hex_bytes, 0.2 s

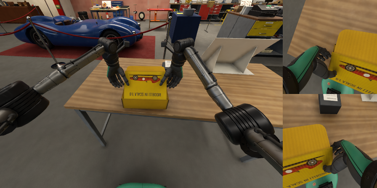R 131 366 456, -49 83 -27, 60 54 59, 58, tips 15 11 125, 21 84 125, 4 83 125, -13 80 122, -27 82 110. L -99 366 460, 47 84 -29, 57 -53 -62, 54, tips 15 -13 125, 21 -82 126, 4 -82 125, -13 -80 121, -28 -82 109. Base. Head 2 35. Camera 1270, 0 70 71, 100 0 0

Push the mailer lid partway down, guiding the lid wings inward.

7BD76F78F6FE8AE7B07727F77EA80C8008008008007EA8008017D98018017DD8007C18867948F689784B5908028387FA8007E38008007DF8008007D48008007DD805800800800800800
